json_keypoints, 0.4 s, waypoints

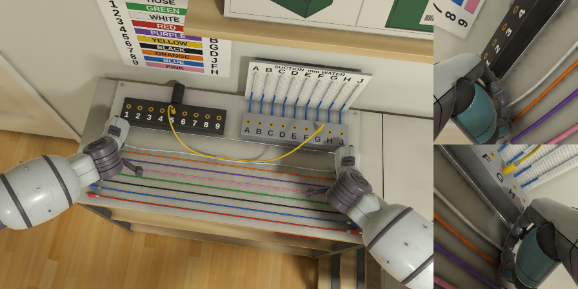R 851 -345 3, 3 -37 -93, 100 3 2, 0, tips 25 50 133, 28 67 134, 9 54 82. L 832 388 2, 1 38 -92, -100 1 -1, 0, tips 24 -49 133, 28 -67 134, 9 -55 79. Base. Camera 478 -9 1094, 34 6 -94, 16 -99 -1
{"right": {"points": [846.9, -300.0, 113.7, 840.6, -345.2, 2.3, 860.6, -344.7, 2.8], "thumb": [25.1, 49.9, 133.3], "index": [28.0, 67.1, 134.4], "middle": [8.8, 54.4, 81.6]}, "left": {"points": [831.0, 342.1, 112.9, 822.2, 387.9, 1.9, 842.2, 387.7, 2.0], "thumb": [24.3, -49.2, 132.8], "index": [28.3, -66.6, 133.7], "middle": [8.7, -54.9, 78.9]}, "base": [0.0, 0.0, 0.000]}

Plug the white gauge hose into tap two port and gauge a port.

{"right": {"points": [847.5, -299.9, 129.2, 840.9, -344.9, 17.7, 860.9, -344.4, 18.2], "thumb": [27.3, 68.6, 122.1], "index": [31.3, 49.8, 124.3], "middle": [8.8, 55.9, 77.6]}, "left": {"points": [832.4, 341.8, 130.5, 823.2, 386.9, 19.3, 843.2, 386.7, 19.3], "thumb": [26.8, -65.2, 124.0], "index": [30.8, -53.0, 126.4], "middle": [9.1, -56.4, 77.4]}, "base": [-0.2, -0.1, 0.000]}
